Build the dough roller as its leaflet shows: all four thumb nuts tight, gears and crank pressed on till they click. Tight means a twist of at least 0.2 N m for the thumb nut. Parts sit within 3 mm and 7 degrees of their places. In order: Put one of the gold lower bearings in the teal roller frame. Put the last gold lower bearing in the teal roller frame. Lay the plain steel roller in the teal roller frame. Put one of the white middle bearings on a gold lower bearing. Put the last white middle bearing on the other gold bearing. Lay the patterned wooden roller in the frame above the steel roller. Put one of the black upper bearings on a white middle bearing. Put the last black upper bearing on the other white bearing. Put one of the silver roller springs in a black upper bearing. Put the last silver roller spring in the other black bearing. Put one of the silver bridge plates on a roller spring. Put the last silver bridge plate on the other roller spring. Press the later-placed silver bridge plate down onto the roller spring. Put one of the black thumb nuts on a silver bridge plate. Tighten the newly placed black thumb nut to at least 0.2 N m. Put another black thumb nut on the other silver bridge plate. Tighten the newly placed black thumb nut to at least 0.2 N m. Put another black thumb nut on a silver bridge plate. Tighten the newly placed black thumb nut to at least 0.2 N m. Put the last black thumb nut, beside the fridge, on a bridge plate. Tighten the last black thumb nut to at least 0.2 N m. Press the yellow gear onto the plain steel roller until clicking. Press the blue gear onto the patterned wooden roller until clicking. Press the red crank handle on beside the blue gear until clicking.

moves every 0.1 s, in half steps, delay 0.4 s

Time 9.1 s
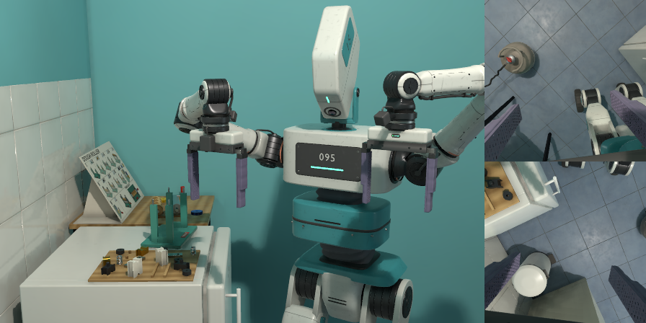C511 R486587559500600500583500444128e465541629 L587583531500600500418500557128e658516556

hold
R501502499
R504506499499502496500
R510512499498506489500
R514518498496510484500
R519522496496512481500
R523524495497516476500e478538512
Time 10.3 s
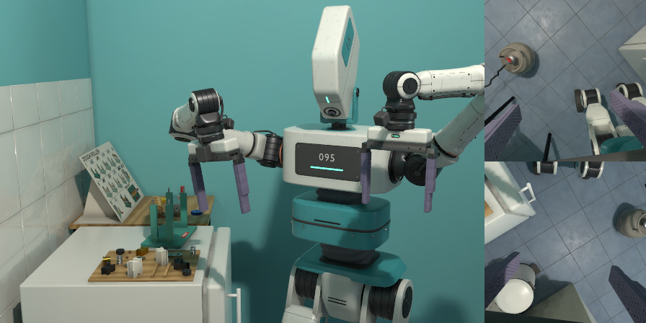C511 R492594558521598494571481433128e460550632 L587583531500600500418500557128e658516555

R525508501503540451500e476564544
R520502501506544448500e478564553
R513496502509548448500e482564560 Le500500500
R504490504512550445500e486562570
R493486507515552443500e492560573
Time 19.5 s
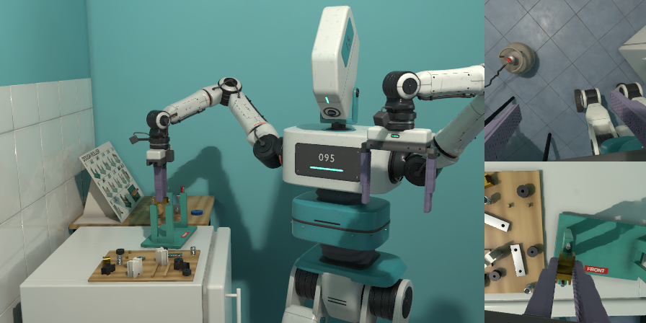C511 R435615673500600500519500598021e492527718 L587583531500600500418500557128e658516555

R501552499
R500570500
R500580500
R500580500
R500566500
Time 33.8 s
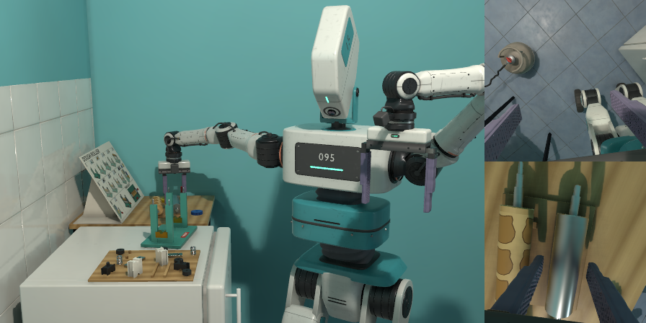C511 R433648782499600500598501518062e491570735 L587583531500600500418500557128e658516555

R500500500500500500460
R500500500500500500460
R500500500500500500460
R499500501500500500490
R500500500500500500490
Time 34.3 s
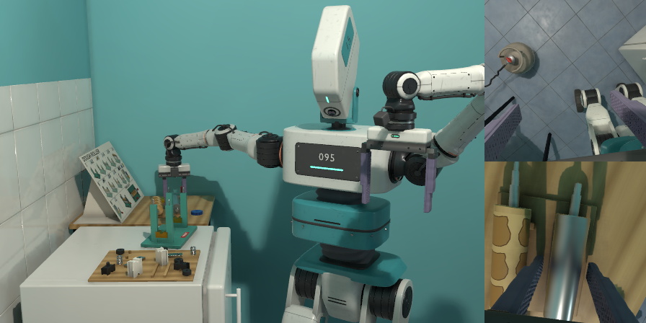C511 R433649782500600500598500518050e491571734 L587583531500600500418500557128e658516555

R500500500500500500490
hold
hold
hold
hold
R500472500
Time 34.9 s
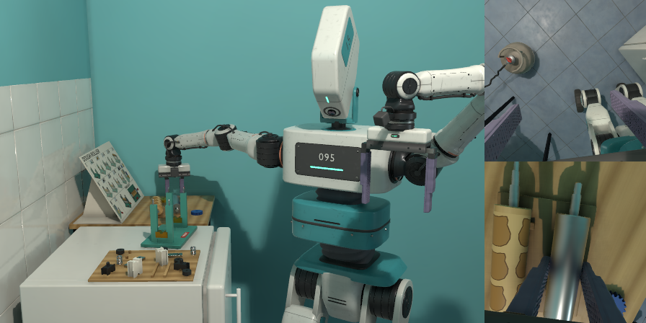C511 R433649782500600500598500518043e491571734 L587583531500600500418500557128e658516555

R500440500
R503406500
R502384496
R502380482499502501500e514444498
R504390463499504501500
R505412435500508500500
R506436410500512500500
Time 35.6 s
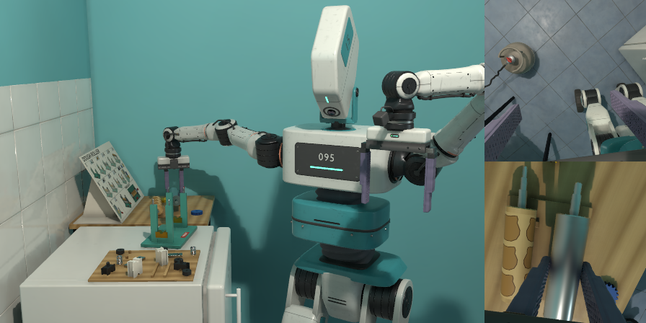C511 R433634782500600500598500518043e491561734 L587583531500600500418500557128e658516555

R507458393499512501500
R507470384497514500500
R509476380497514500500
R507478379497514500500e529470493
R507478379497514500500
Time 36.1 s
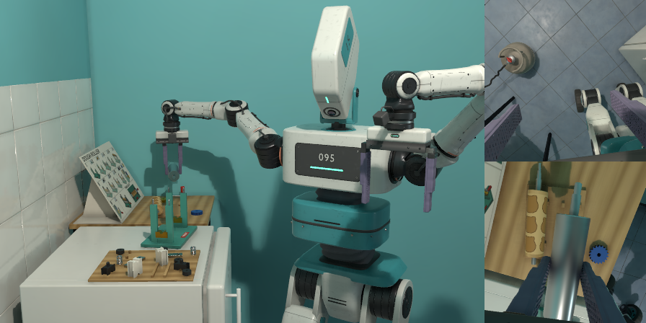C511 R435610765500600502599500511043e505544734 L587583531500600500418500557128e658516555

R507478379497514500500e507494499
R506478380497516500500e497522511
R506478380497516500500e482534513
R506482380497514500500e474520505
R506492383497514500500
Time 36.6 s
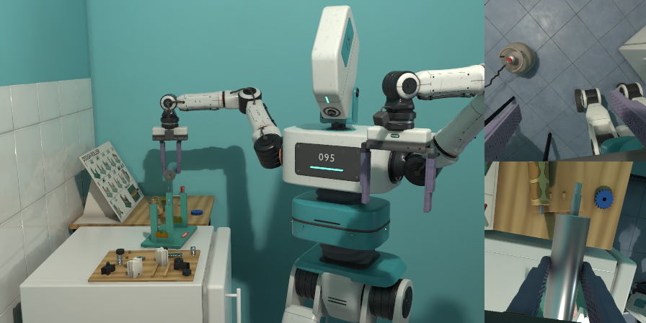C511 R437604733500600502600500498043e512536732 L587583531500600500418500557128e658516555

R507530404497512500500
R504570431497508500500
R500576465
R499562487
R500534497
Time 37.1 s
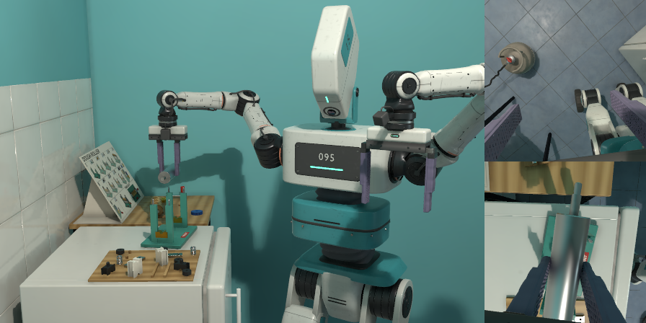C511 R439600703500600502599501485043e508539733 L587583531500600500418500557128e658516555

R500512497
hold
hold
hold
R499506501e498510504
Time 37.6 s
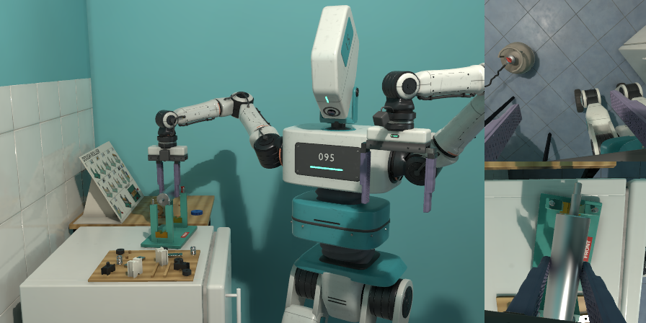C511 R439617694500600501598500482043e503541732 L587583531500600500418500557128e658516555

R497516500499502501500
R497530500
R500544500500500500500
R500566500
R500584500
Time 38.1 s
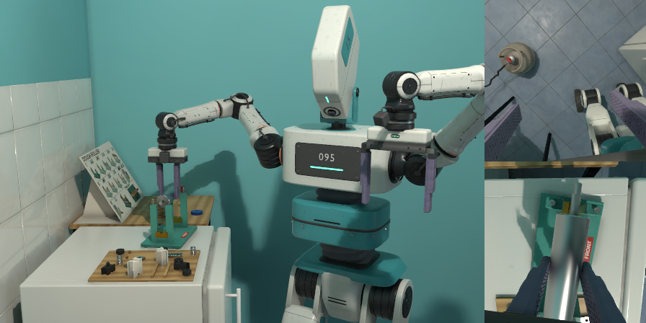C511 R439619694500600500598500481043e503542733 L587583531500600500418500557128e658516555

R501580499e477520499
R501560499
R500530500
hold
hold
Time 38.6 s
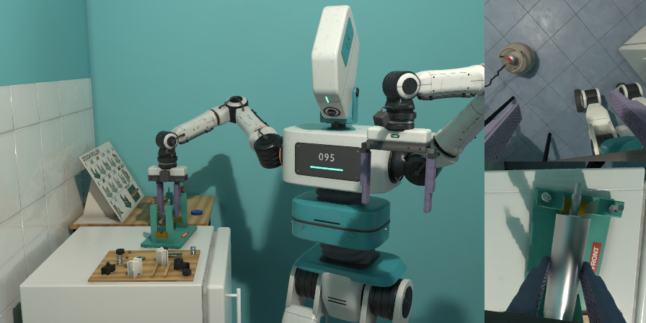C511 R439639694500600500598500481043e498546733 L587583531500600500418500557128e658516555

hold
R501500501500500500514
R500500500500500500509
hold
hold
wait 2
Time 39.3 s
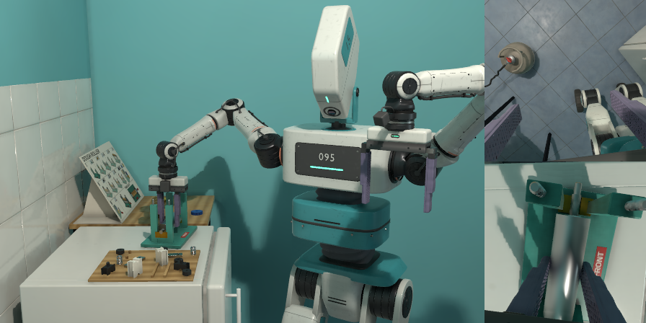C511 R439643694500600500598500481043e497547732 L587583531500600500418500557128e658516555

hold
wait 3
R501470501
R501434501
R500404500e527482502
R500384500e525484501
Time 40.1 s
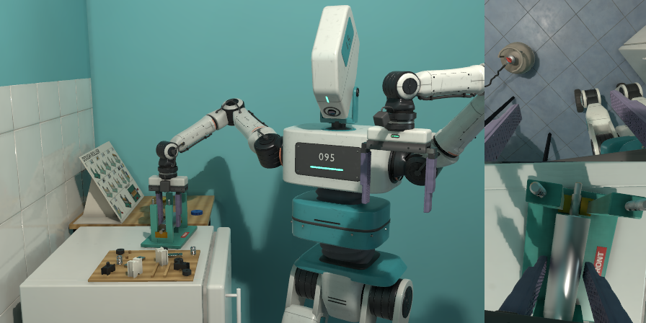C511 R439643694500600500598500481052e497547732 L587583531500600500418500557128e658516555

R500376497499498499500e520480498
R501382486499496499500e505480493
R501416448500482500500
R501462409500468500486
R500510391500462497500
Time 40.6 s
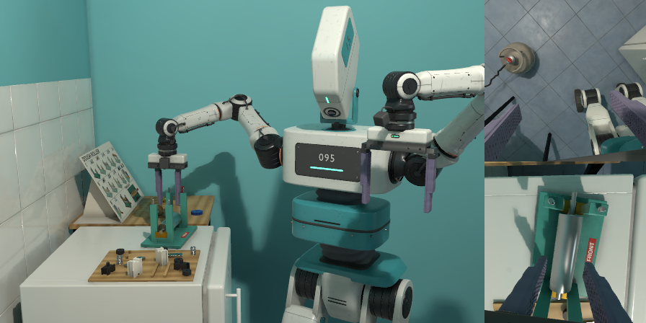C511 R439620694499600500598501481052e502543733 L587583531500600500418500557128e658516555

R500546388500462497500
R503560388500462500500
R502562387499462501500e414546463
R502562387497462500500e408564454
R502562387497460500500e409580443
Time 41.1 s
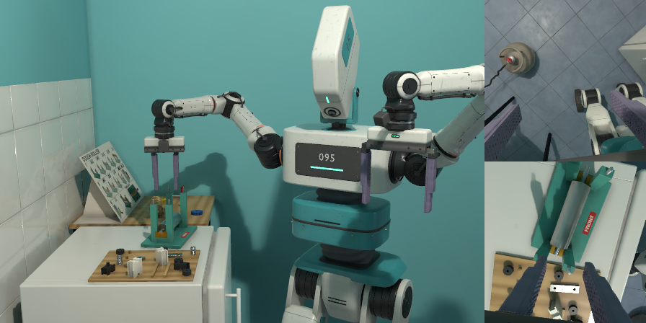C511 R439608674500600500600500506052e494540728 L587583531500600500418500557128e658516555

R501560390499462501500e412604432
R501558395499464501500
R500558426499476501500
R500552462499488501500
R501532486499494501500
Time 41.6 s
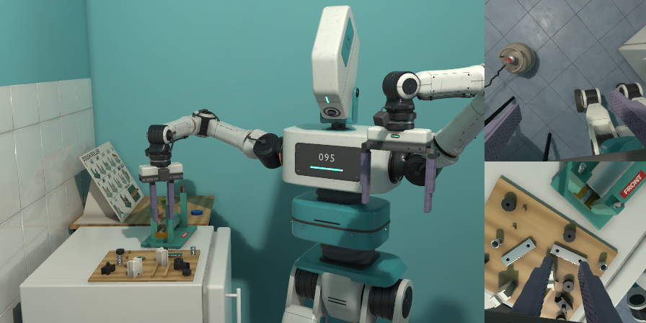C511 R440626640500600501589500545038e464562711 L587583531500600500418500557128e658516555

R502512496
hold
hold
R500516500
R500534500
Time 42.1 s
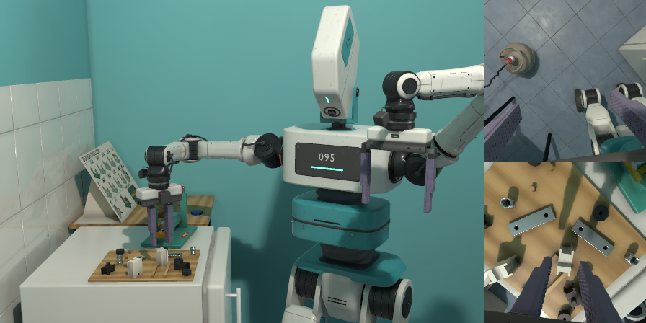C511 R440637629500600500583500556038e458576702 L587583531500600500418500557128e658516555

R500538500
R499532499
R500520500
hold
hold
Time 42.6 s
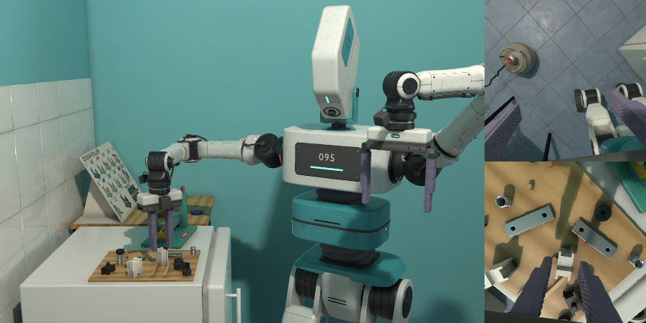C511 R440643629500600500583500556038e458576703 L587583531500600500418500557128e658516555

R500500500500500500462
hold
hold
hold
hold
hold
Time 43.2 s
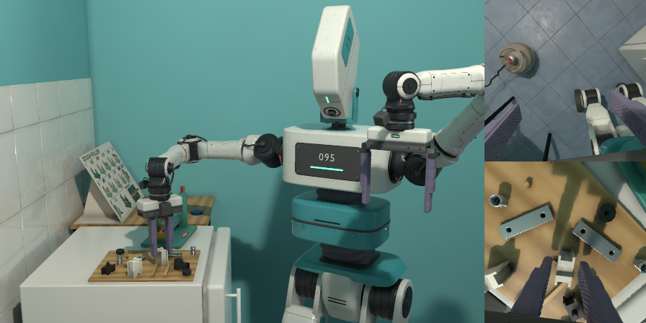C511 R440645629500600500583500556038e458577703 L587583531500600500418500557128e658516555

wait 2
R500474500
R500446508500496500500
R497428532500484500500
R494420558500470500500
R490418572500462500500
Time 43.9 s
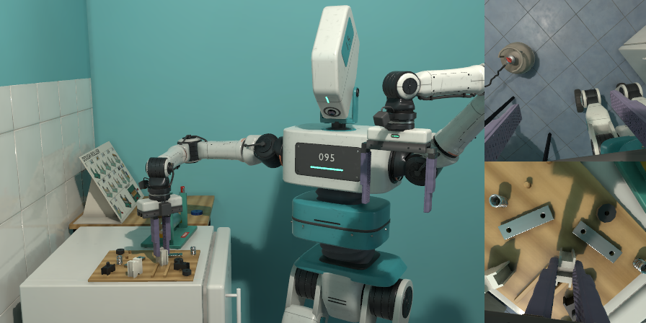C511 R440643629500600500583500556021e458576703 L587583531500600500418500557128e658516555

R491420579501460499500e556418552
R491422582501458499500e559438546
R490424583501458499500e559452543
R490424583501458499500e555464536
R490430583501456499500e550478533
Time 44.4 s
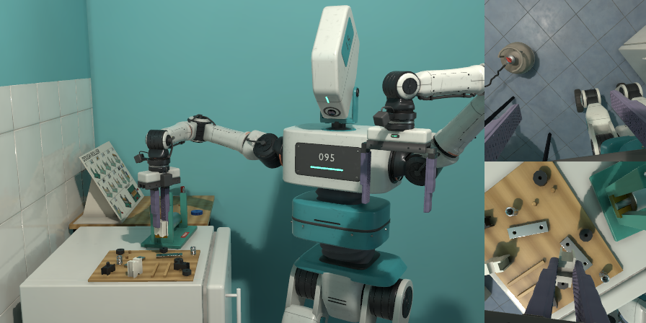C511 R439624643499600500567501574021e465560711 L587583531500600500418500557128e658516555

R491456579501458499500e544490530
R492488570500464500500e537500525
R494520544501478501500e522504515
R497540514503492500500e508502506
R500532500
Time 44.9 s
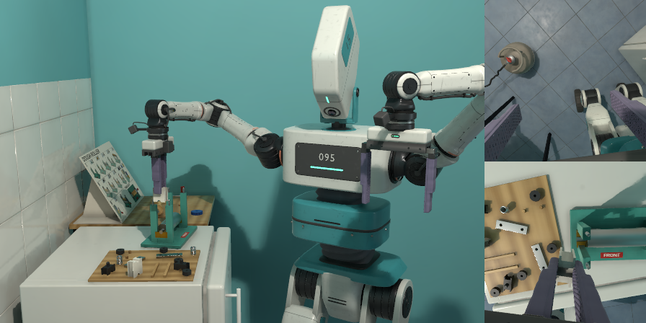C511 R436603667500600499529501596021e483547725 L587583531500600500418500557128e658516555

R499514499
hold
R500500500
hold
hold
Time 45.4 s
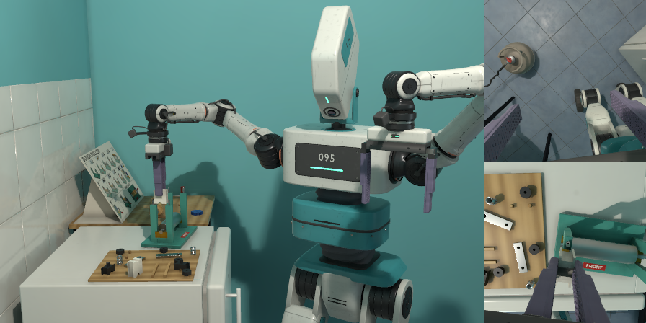C511 R435610673500600500519500598021e486547727 L587583531500600500418500557128e658516555

R500508500499498501500
R501520499
R501532499
R500544500
R500564500
R500580500
R500576500
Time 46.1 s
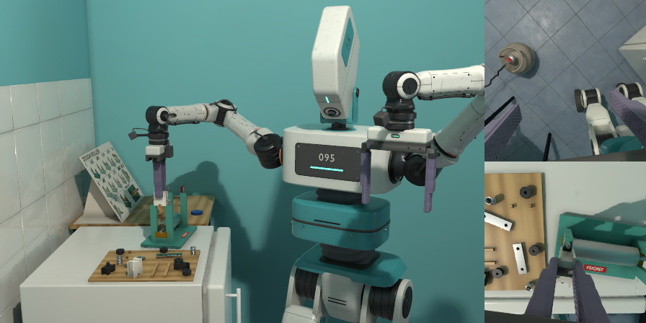C511 R435613673500600499518501598021e487548728 L587583531500600500418500557128e658516555

R500560500
R500532500
R500508500
hold
R500500500
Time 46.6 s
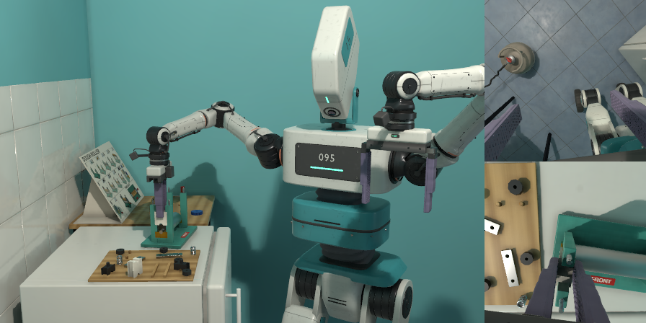C511 R435631673500600499518501598021e485549727 L587583531500600500418500557128e658516555

R500500500500500500515
R500500500500500500509
hold
hold
hold
hold
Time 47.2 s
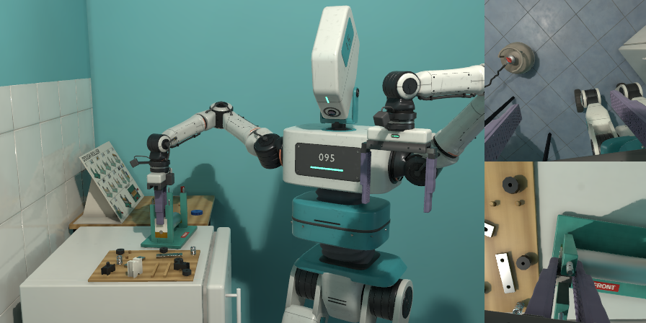C511 R435634673500600499518501598021e485549727 L587583531500600500418500557128e658516555

hold
R500500500500500500504
R500500500500500500514
hold
R500500500500500500488
hold
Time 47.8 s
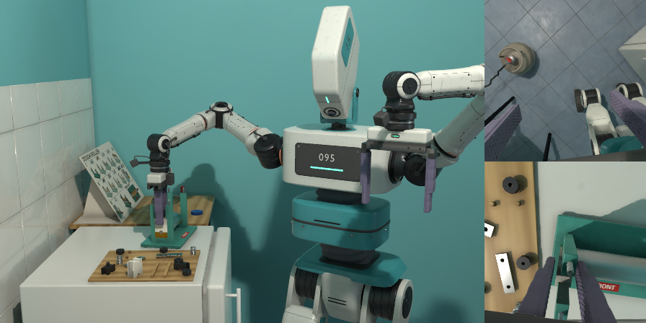C511 R435634673500600499518501598030e485549727 L587583531500600500418500557128e658516555

hold
hold
hold
hold
R500468500e504504504
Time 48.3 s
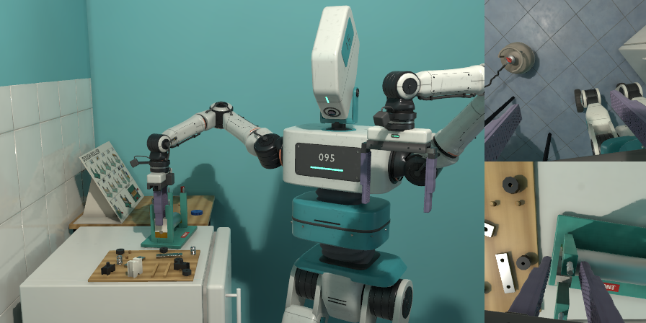C511 R435634673500600499518501598031e485549727 L587583531500600500418500557128e658516555

R500432500
R499402493500496500500
R496388481501490499500
R492404450501472499500
R487434422501454499508
R486474420500454500500
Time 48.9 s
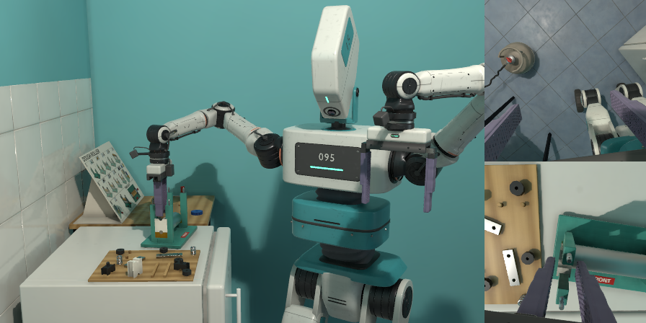C511 R435620672499600499517501599030e486549728 L587583531500600500418500557128e658516555

R488506434500462500500
R494512464500478500500e466530475
hold
R500500497
hold
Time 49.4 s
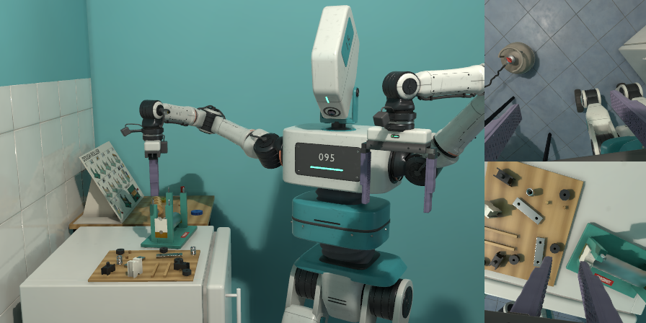C511 R432606655500600500483500599038e471555718 L587583531500600500418500557128e658516555

hold
hold
hold
Re504488502
R499500501e513466502
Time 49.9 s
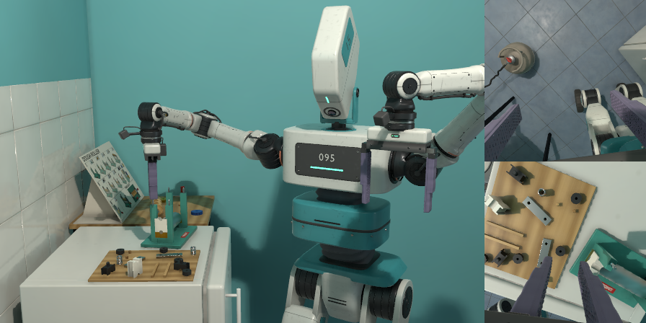C511 R432607654500600500480500598038e470557716 L587583531500600500418500557128e658516555

Re520448501
Re523436495
Re526430490
Re527430485
Re528430480
Re528432474
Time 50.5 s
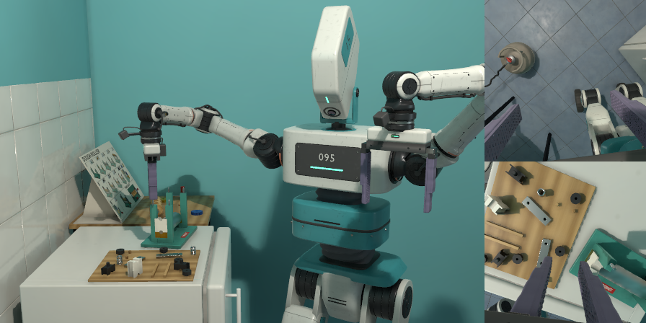C511 R432607654500600500480500598038e473547716 L587583531500600500418500557128e658516555

Re528434469
Re528438463
Re522452468
hold
hold
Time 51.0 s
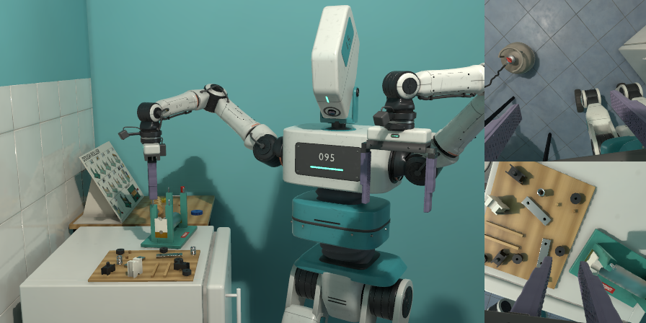C511 R432607654500600500480500598038e479531712 L587583531500600500418500557128e658516555

R500502497499496499500
R497514473500484500500
R491530446500468500500
R486548417500452500500
R483558399500442500500e427534436
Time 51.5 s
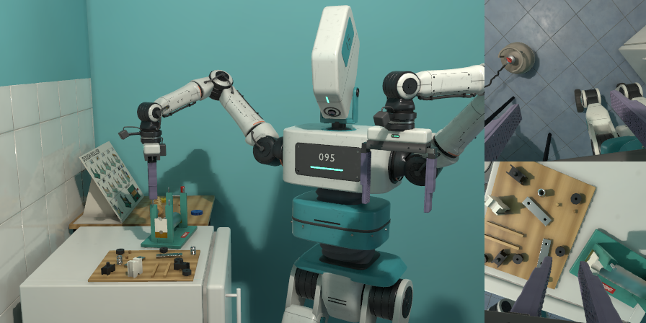C511 R432607654500600500480500598038e483522706 L587583531500600500418500557128e658516555

R482562392500436500500e431532420
R482562389499434501500e438532410
R479560389497436500500e450530405
R480558396497440500500
R489558426496456501500
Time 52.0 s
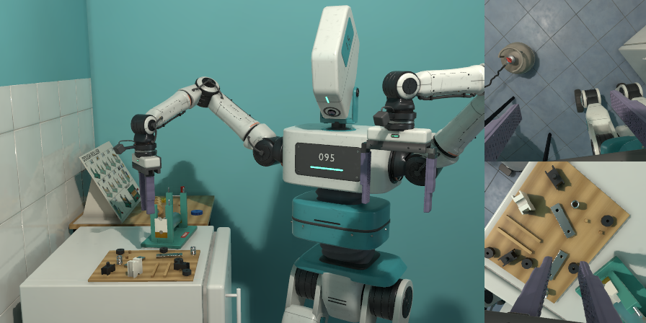C511 R429618634500600501442500582038e467529690 L587583531500600500418500557128e658516555

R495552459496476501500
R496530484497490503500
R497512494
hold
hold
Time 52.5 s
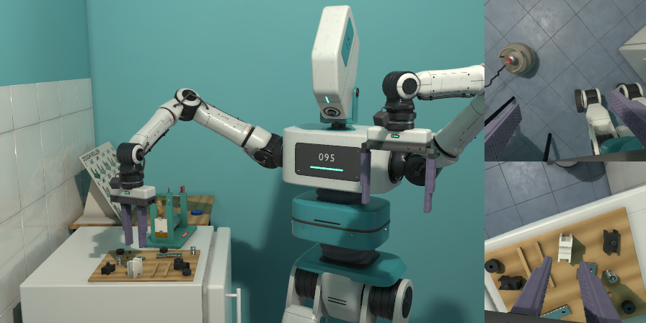C511 R425635609501600501410501543038e457537668 L587583531500600500418500557128e658516555

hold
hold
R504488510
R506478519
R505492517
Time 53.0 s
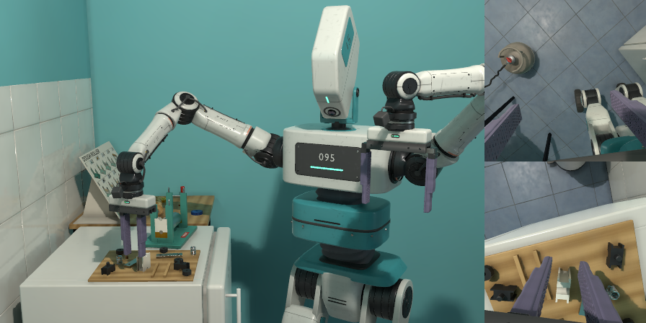C511 R424637608500600500409500541038e457537667 L587583531500600500418500557128e658516555

R502514511500498500500
R501518504
hold
R500502500
hold
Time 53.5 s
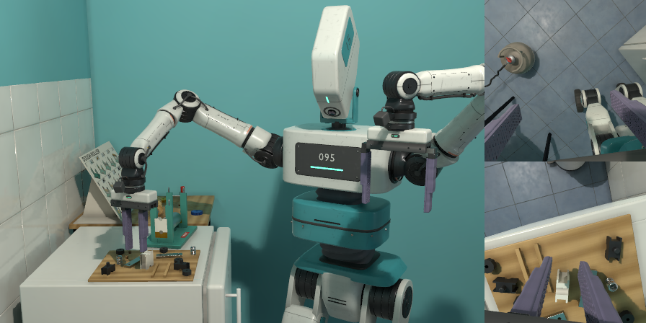C511 R425636611500600499409500541038e457537671 L587583531500600500418500557128e658516555

hold
hold
R510486529500496500500
R522478556500492500500
R523494555500492500500
R518514540501494499500
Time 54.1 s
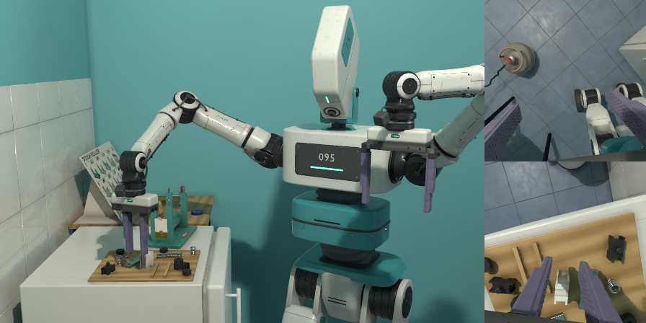C511 R425638611500600500408500540038e457537671 L587583531500600500418500557128e658516555

R509516522501496499500
R504510507
hold
hold
hold
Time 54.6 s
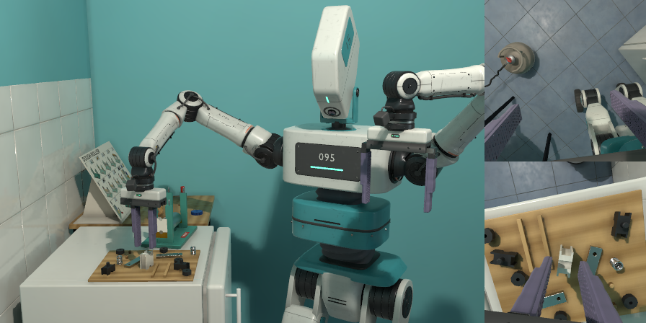C511 R430637623500600499406500535038e459538685 L587583531500600500418500557128e658516555

R499516501
R500532503503498500500
R500536500
R501532499
R500518500
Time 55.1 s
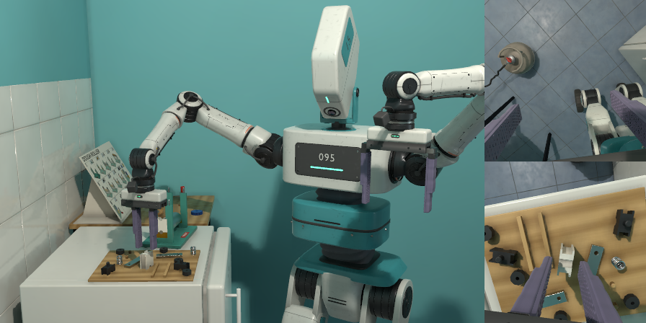C511 R430639623500600500406500534038e459538684 L587583531500600500418500557128e658516555

R500506500
hold
R500500500499500501462
hold
hold
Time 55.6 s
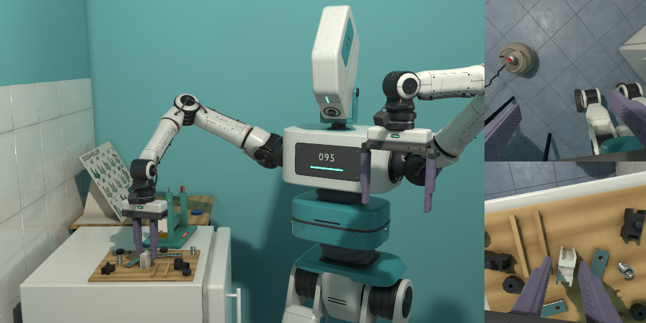C511 R430646623500600501406500534038e457540681 L587583531500600500418500557128e658516555

hold
hold
hold
R500470500
R500436500
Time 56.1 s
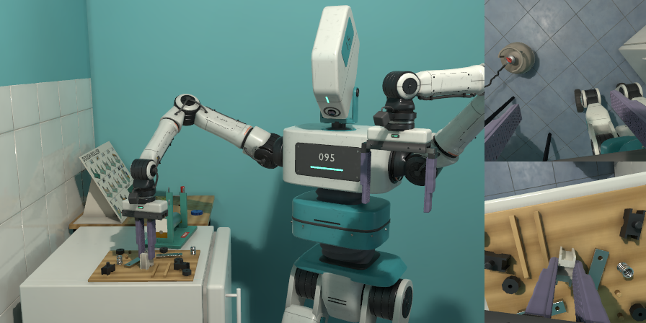C511 R430646623500600500406500534021e457540682 L587583531500600500418500557128e658516555

R500406500
R500388500501500499500
R500378503501502499500
R502378511501506499500
R506390538501516499500
R512412568501530499500
